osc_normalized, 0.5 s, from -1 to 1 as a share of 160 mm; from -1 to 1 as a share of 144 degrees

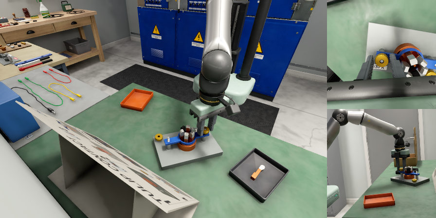R 585 193 76, 0 0 -100, 91 -41 0, 34. Camera 993 332 486, -63 -48 -62, -59 80 -2

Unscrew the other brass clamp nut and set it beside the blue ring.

[0.003, -0.004, 0.002, -0.001, 0.000, -0.062, 1.00]
